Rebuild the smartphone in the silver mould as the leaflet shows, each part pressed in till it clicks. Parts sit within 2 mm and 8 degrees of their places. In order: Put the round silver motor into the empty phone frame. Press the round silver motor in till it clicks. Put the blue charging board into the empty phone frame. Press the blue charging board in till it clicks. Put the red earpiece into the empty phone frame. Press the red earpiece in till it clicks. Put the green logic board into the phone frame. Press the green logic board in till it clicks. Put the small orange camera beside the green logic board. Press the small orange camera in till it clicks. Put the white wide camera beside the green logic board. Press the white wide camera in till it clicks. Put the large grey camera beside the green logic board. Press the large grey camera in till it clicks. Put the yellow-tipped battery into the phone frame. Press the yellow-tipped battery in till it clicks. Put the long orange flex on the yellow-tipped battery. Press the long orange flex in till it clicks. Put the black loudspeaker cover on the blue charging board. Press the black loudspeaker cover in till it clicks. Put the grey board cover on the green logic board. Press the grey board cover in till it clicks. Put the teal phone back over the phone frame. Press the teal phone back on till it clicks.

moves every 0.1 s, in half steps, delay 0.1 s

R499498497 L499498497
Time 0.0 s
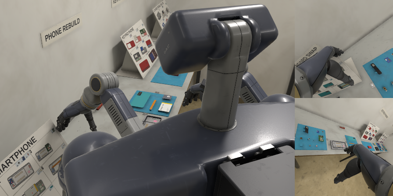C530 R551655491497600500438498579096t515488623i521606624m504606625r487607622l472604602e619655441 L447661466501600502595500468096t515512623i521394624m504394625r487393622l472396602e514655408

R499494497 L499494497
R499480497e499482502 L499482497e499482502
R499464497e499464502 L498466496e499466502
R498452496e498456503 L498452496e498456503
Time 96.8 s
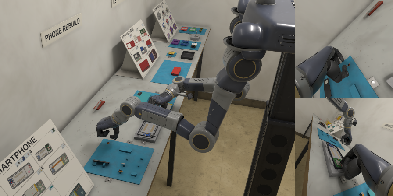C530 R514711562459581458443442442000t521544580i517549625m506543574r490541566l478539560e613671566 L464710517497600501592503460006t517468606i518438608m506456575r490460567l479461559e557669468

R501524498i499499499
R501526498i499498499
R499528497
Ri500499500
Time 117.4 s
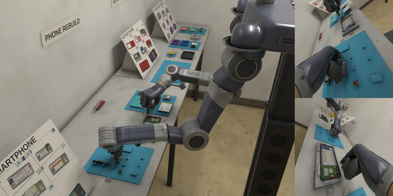C530 R507702560472591471436459435000t521544580i518547624m506543574r490541566l478539560e608672569 L478716489501600503484503401000t517464605i519446607m507456570r491459562l479460556e544664467

L502510501499508502500
L502510501
L502506501500500500500
L502502501
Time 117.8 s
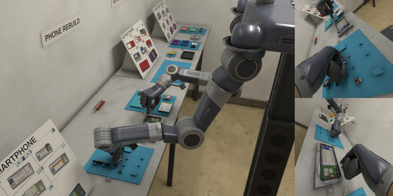C530 R507702560472591471436459435000t521544580i518547624m506543574r490541566l478539560e608672569 L478719489501600502478502402000t517464605i519446607m507456570r491459562l479460556e543663467

hold
hold
hold
L502498504
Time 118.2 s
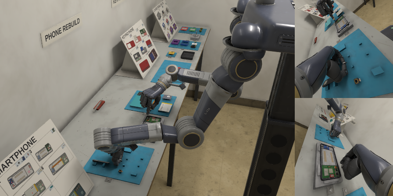C530 R507702560472591470436459435000t521544580i518547624m506543574r490541566l478539560e608672569 L478719489501600502478502402000t517464605i519446607m507456570r491459562l479460556e543663467

L503498506t500500501
L503498506t500502500i500498500
L503498506t500503500i500497500
L503498506t500504500i499495500
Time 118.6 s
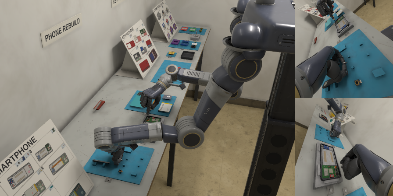C530 R507702560472591470436459435000t521544580i518547624m506543574r490541566l478539560e608672569 L478719491501600502478502402000t517465606i519444607m507456570r491459562l479460556e544664467

L503500506t500504500i499493500m500500501r500500501l500500501
L503500506m500500502r500500502l500500502
L504498505l500501502
L502498504t500501501m500500503r500500502l500500502
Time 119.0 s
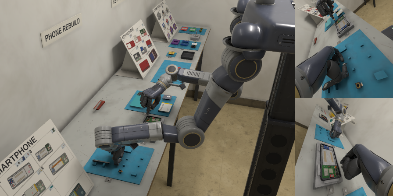C530 R507702560472591470436459435000t521544580i518547624m506543574r490541566l478539560e608672569 L479719492501600502478502402007t517469606i518437607m507456571r491459563l479460557e544664468

Lr499500502l500500501
L502498501l500500501
hold
Lr500500501
